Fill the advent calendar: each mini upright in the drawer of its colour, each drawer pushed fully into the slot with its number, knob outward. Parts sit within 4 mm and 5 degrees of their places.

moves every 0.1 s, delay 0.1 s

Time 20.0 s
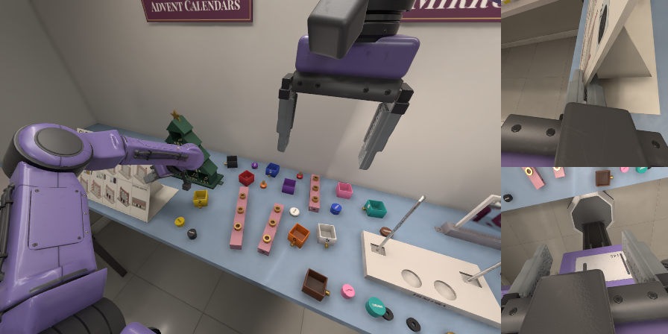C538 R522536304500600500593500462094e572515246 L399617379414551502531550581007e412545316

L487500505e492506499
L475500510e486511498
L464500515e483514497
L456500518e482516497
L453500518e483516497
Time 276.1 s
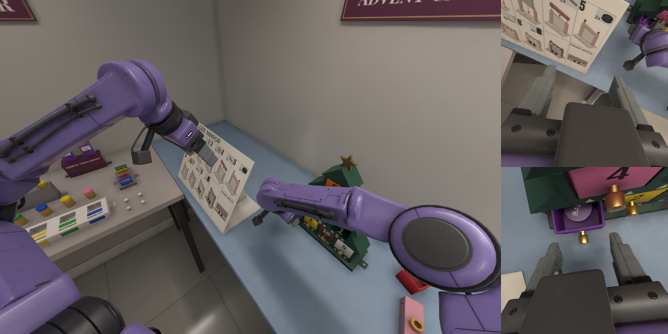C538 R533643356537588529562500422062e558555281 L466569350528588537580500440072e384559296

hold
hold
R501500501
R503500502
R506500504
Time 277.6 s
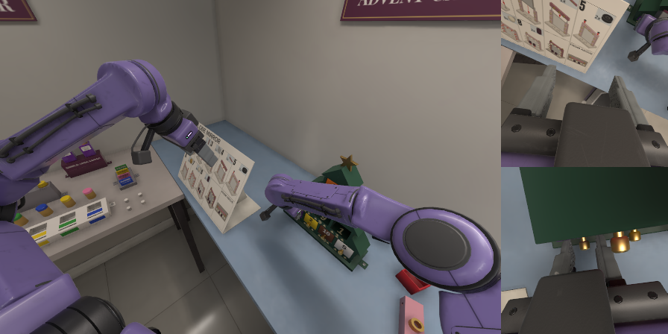C538 R540643361537588529562500421030e560558282 L466569350528588537580500440072e384559296

R497500497
R493500494
R488500491e498497499
R486500489
R489500492
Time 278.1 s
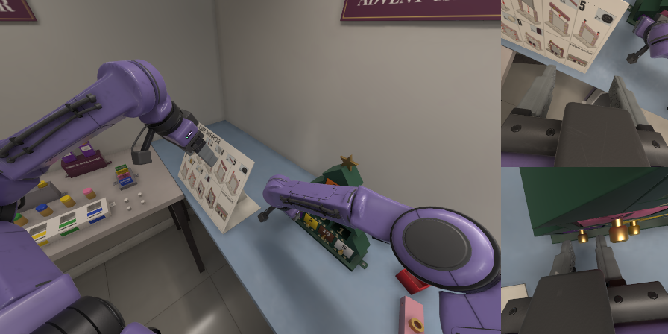C538 R537644358537588529562500422030e560557281 L466570350528588537580500440072e384559296

hold
hold
hold
hold
R496499496500500500540
R493499492500501500540
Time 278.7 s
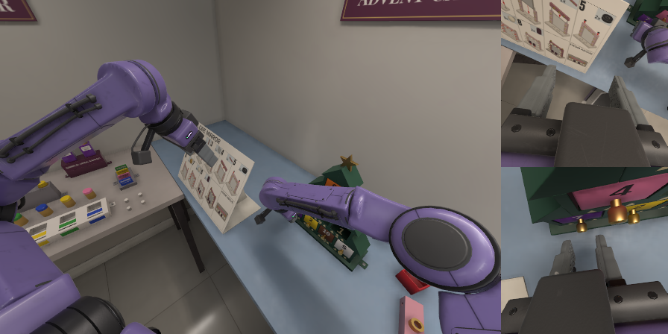C538 R535644357537588529562500422032e559556281 L466570350528588537580500440072e384559296

R492497487499502501525
R496494482498504502500
R502490474497507505500
R509486467495511507500e523477489
R516482457494514510500e534472484
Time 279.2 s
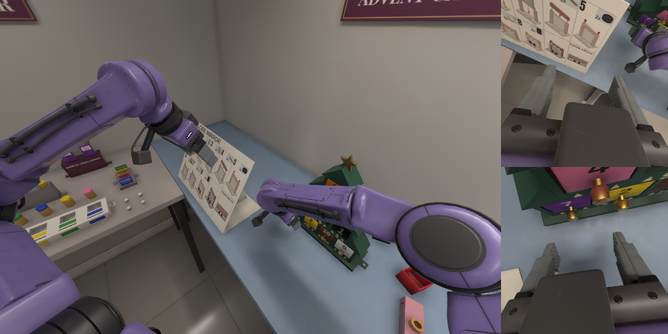C538 R534641350535590525558500418072e562550279 L466570350528588537580500440072e384559296

R521479450493516512500e542469478
R526477445493518513500e548467471
R530476443493519514500
R535477444494518514500
R539479445494518513500e554477455
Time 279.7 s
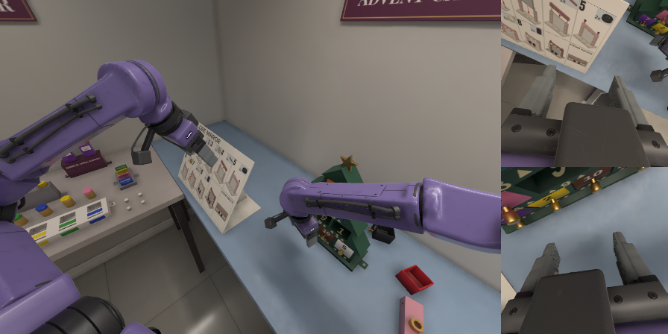C538 R543633330523597510537501407072e581537267 L466570350528588537580500440072e384559296

R543482447495517512500e555484451
R546485449496516510500e554490447
R550488453497515509500e552495444
R553490457498515508500e549501441
R557493462498515508500e545507441
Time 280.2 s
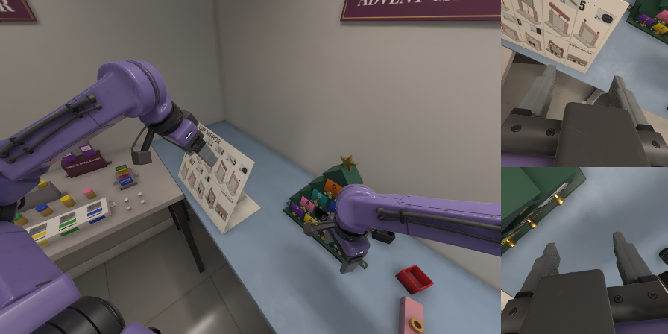C538 R562626309509600502515501401072e603532245 L466570350528588537580500440072e384559296

R561496468499514507500e540513443
R564500479499514506500e534518451
R566503491499515505500e527520463
R565507508499516503500e517519484
R562511524499516502500e509516504
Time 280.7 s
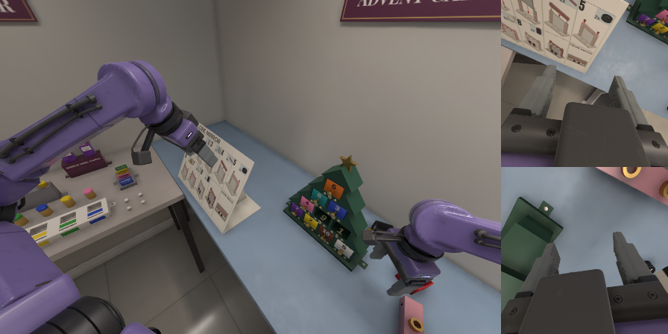C538 R587625300499600501494501400072e616539226 L466570350528588538580500440072e383559296

R554514539499515500500e501514525
R547516549500514499500e495513539
R539517556500513499500e490515549
R534517560501512499500e486519554
R529517562501511499500e481523557
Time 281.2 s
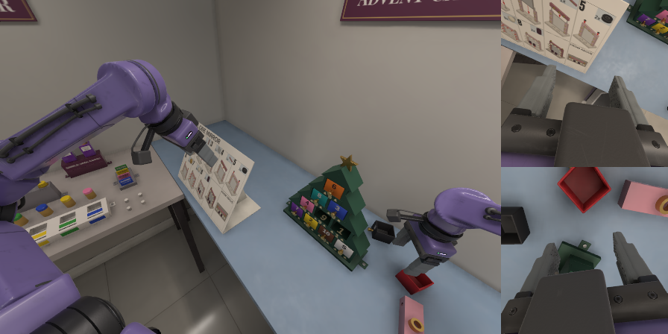C538 R607630317498600500473499404072e615545241 L466570350528588538580500440072e384559296

R525517562501510498500e478529557
R520516558500509498500e475532552
R515514550500508498500e476534546
R509512536
R505510523501503499500
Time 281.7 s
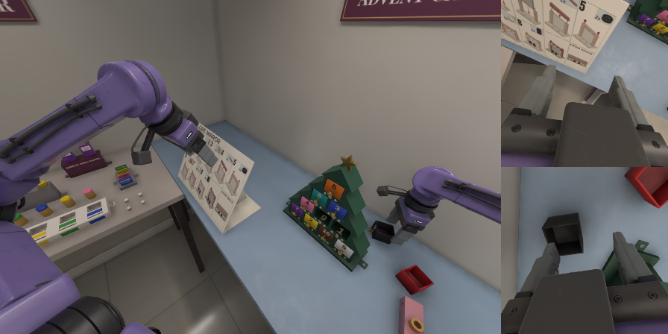C538 R616637340499600499460499408072e605558262 L466570350528588538580500440072e384559296

hold
R502503505
hold
hold
hold
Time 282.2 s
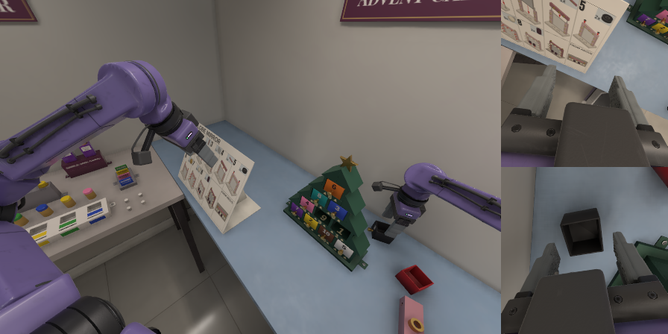C538 R617639344500600500459500409072e604561265 L466570350528588537580500440072e384559296

hold
R500505500
R500511500
R501520500500501500500
R501525501
R501524501
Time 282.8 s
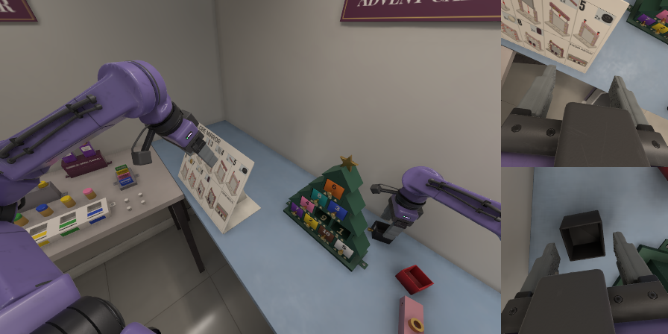C538 R618644344500600500458500409072e603563266 L466570350528588537580500440072e384559296

R500517501
R499510500
hold
hold
hold
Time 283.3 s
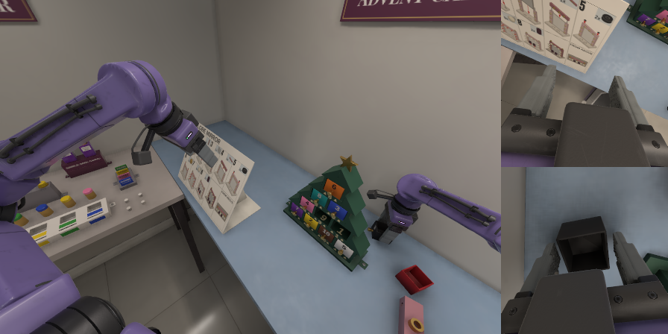C538 R617649345500600500458500409072e603566267 L466570350528588538580500440072e384559296

R500500500500500500478
hold
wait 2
R500499500
R500494500
R500487499
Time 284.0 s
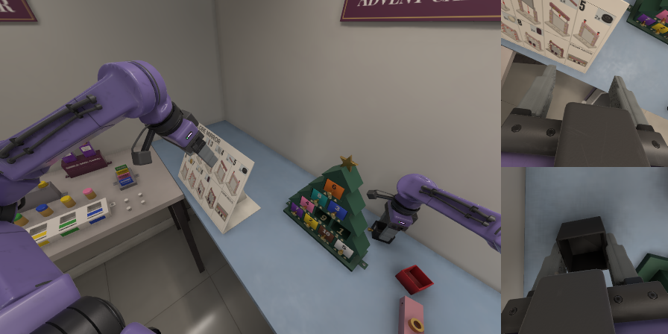C538 R617649345500600500458500409053e603565267 L466570350528588537580500440072e384559296

R500479493500497500500
R498474485500493500500
R497471470500488500500e520469468
R494470457500484500500e526466456
R491472446500480500500e529467446
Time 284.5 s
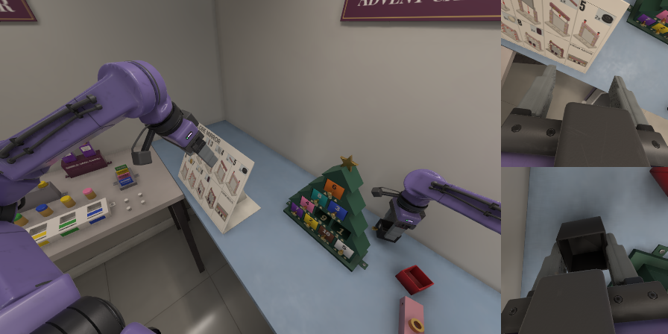C538 R617639338500600500466500406053e608555257 L466570350528588537580500440072e384559296

R488475441500478500500e528472440
R486480439500476501500
R484485441499475501500
R483490442499474500500
R482494443499474500500e517501447
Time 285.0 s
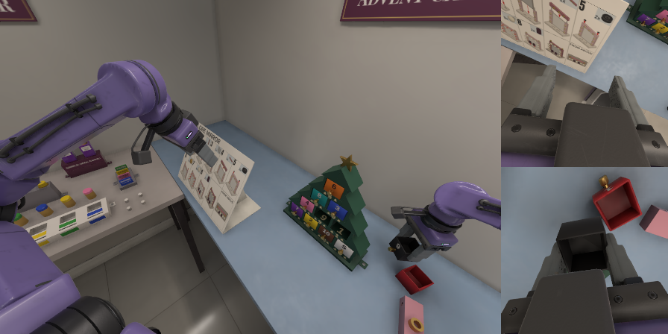C538 R612630315500600501498501400053e619546234 L466570350528588537580500440072e384559296

R481496442499475500500e517509445
R480496441499476500500e515515445
R482496444499479500500e512519446
R484495450499483500500e509522452
R488495462499488500500e506520463
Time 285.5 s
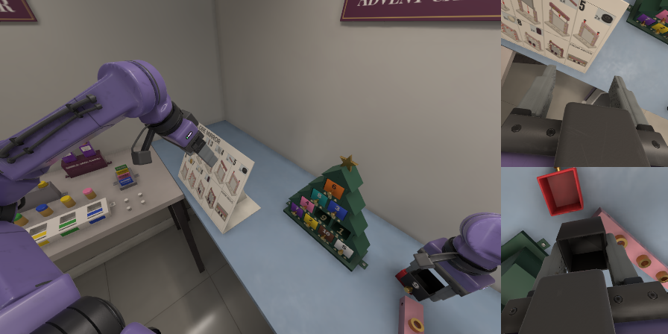C538 R605628292500600501531501405053e625552210 L466570350528588537580500440072e384559296

R491496474499493501500e504516474
R495498485e502510486
hold
hold
hold
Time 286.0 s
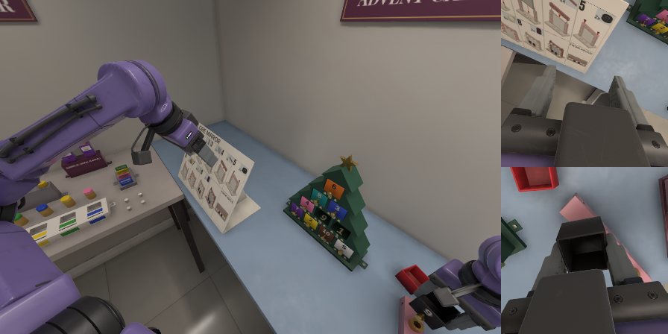C538 R602627283500600501539501408053e626557203 L466570350528588537580500440072e384559296

hold
B500500505
B500500519
L499500500 B500500537
R499499501 B500500551
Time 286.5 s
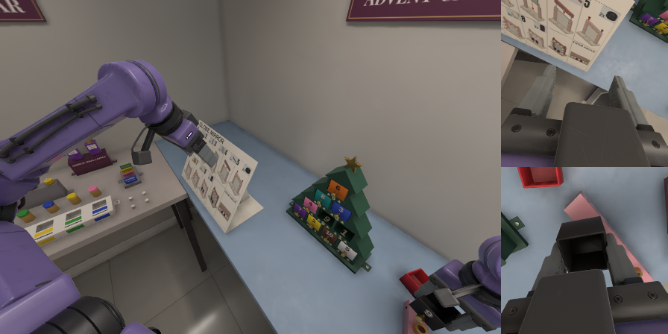C538 R601627283499600500539501408053e625557203 L466570350528588538580500440072e383559296

R498499501500499499500 B500500554
L498500500 B500500546
B500500530
B498500512
R502501498 L503499499 B489500501
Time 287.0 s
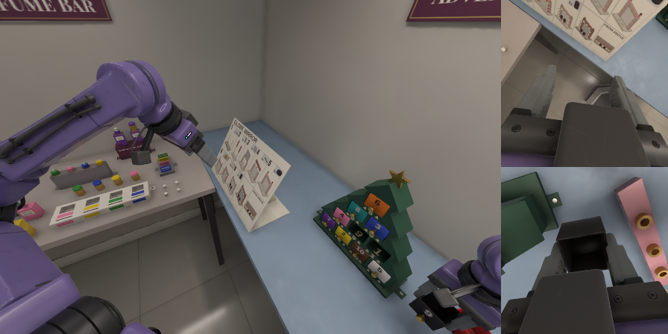C538 R602627283500600500539500408053e626556203 L466570350528588537580500440072e384559296

B475500498
B460500498
B449500499
R498497496 B443500499
B443500500
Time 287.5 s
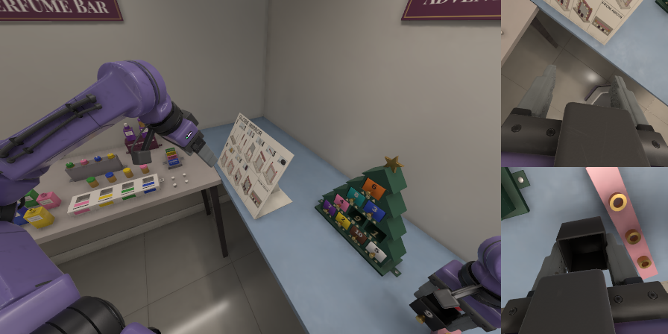C538 R602627283500600500540500408053e626557204 L466569350528588538580500440072e384559297

B449500500
B460500500
B474500500
B489500501
B498500510
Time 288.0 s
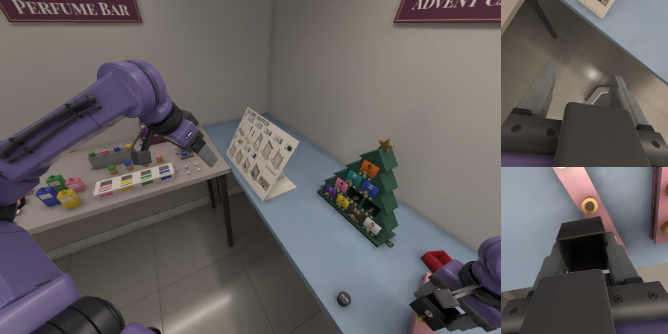C538 R602627283500600501539501408053e626557205 L466569350528588538580500440072e384559298

B501500523
R500500502 B501500530
B500500523
R498498498
hold
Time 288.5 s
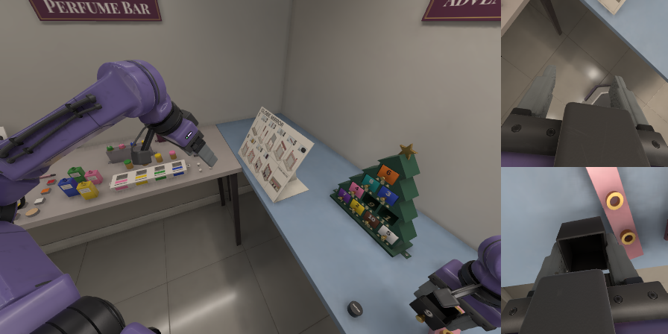C538 R602627283501600500539500408053e627556203 L466570350528588537580500440072e384559296

L503500500
hold
hold
hold
hold
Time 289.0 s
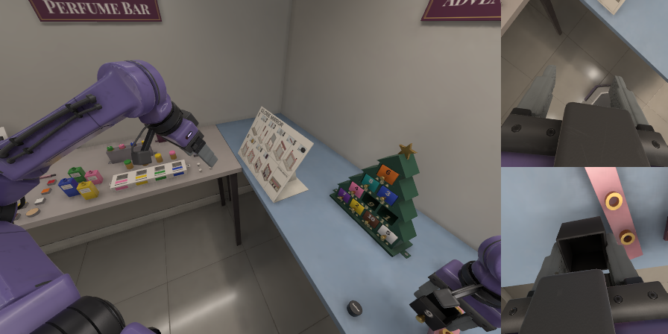C538 R602627282500600500539500408053e626556203 L466570350528588537580500440072e384559296

hold
hold
hold
hold
R497500504
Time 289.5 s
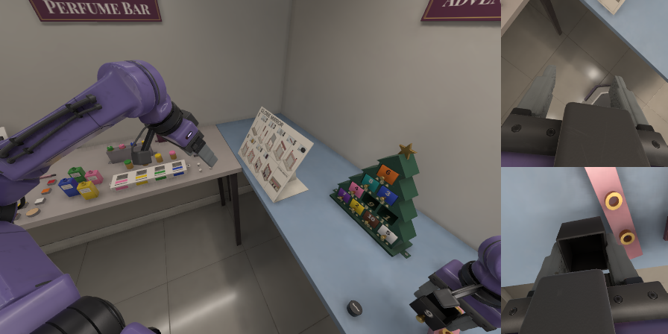C538 R602627283500600500539500408053e626556203 L466570350528588537580500440072e384559296

R493501511
R486503523
R479504534
R472506545e485473560
R466507552500500500500e481478567
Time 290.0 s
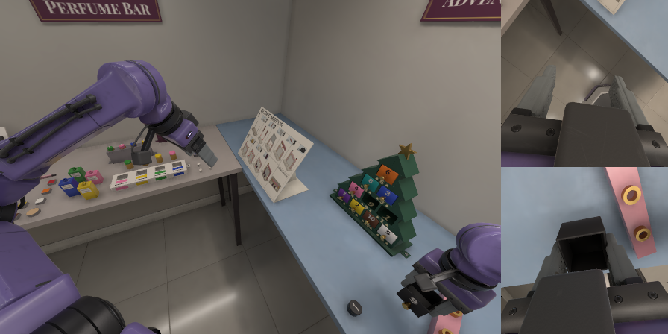C538 R596628292501600500539500408053e622547217 L466570350528588538580500440072e383559296

R462508555e477485569
R461509556e473491568
R460511556e471498564
R460512556e469504561
R461514554e468509557
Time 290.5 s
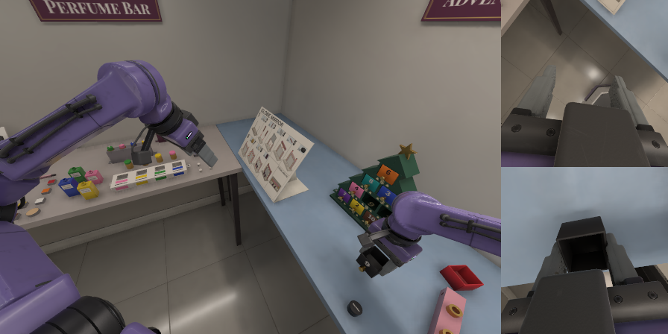C538 R580632315501600499539499408053e611543245 L466570350528588538580500440072e384559296

R464515551e468513552
R467516547501500501500e470516545
R471517542
R476516536
R480515531
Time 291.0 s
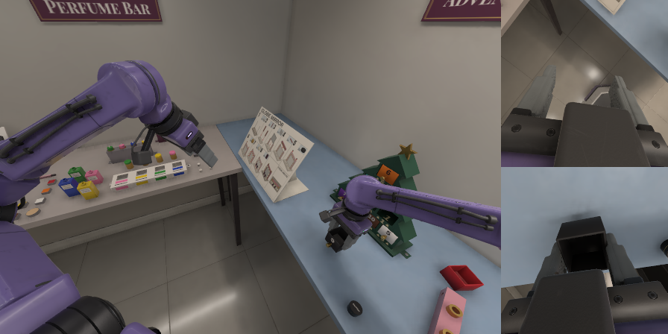C538 R567639334500600499539499408053e599550264 L466570350528588538580500440072e384559296

R485515524
R490515517
R495516510
R498517505
R500514502
